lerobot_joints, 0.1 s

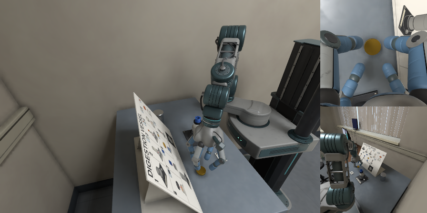R joints 42 -100 13 110 3 42 104, 420 239 60, 17 19 -97, 67 -74 -3, 55, tips 0 -37 157, 37 0 157, 0 37 157, -37 0 157. Torso joints 512. Base. Camera 588 607 572, -5 -84 -54, -99 11 -7
{"j1.pos": 41.6, "j2.pos": -99.5, "j3.pos": 13.5, "j4.pos": 109.8, "j5.pos": 2.9, "j6.pos": 42.0, "j7.pos": 103.7, "grip.pos": 35, "thumb_x.pos": 0.0, "thumb_y.pos": -37.2, "thumb_z.pos": 156.9, "index_x.pos": 36.8, "index_y.pos": 0.0, "index_z.pos": 157.3, "middle_x.pos": 0.0, "middle_y.pos": 37.2, "middle_z.pos": 157.2, "ring_x.pos": -36.9, "ring_y.pos": 0.0, "ring_z.pos": 157.2, "t1.pos": 511.8, "forward.pos": 0.0, "left.pos": 0.0, "turn_left.pos": 0.0}

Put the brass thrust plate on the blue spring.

{"j1.pos": 36.1, "j2.pos": -93.4, "j3.pos": 19.7, "j4.pos": 103.3, "j5.pos": 1.9, "j6.pos": 50.4, "j7.pos": 103.8, "grip.pos": 35, "thumb_x.pos": 0.0, "thumb_y.pos": -37.5, "thumb_z.pos": 156.9, "index_x.pos": 37.2, "index_y.pos": 0.0, "index_z.pos": 157.5, "middle_x.pos": 0.0, "middle_y.pos": 38.0, "middle_z.pos": 156.9, "ring_x.pos": -37.3, "ring_y.pos": 0.0, "ring_z.pos": 157.3, "t1.pos": 511.8, "forward.pos": 0.2, "left.pos": 0.0, "turn_left.pos": 0.0}
